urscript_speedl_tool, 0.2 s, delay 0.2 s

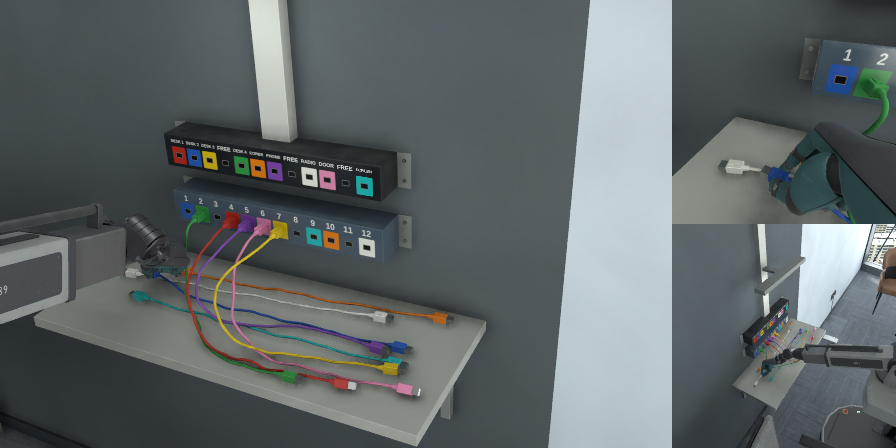R -410 785 1350, -44 85 29, 54 -1 84, 0, tips 18 43 122, 15 66 123, 7 34 77, -8 28 65, -17 31 57. Base. Camera 820, -2 46 89, 100 5 0

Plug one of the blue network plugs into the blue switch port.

speedl(in_tool([0.009, -0.048, -0.105, -0.39, -0.05, 0.57]), a=5)
rq_move(255)
set_thumb([0.006, 0.036, -0.029])
set_index([0.006, -0.039, -0.022])
set_middle([-0.001, -0.003, -0.014])
set_ring([0.000, 0.000, 0.000])
set_little([0.000, 0.000, 0.000])
set_base([0.000, 0.000, 0.00])
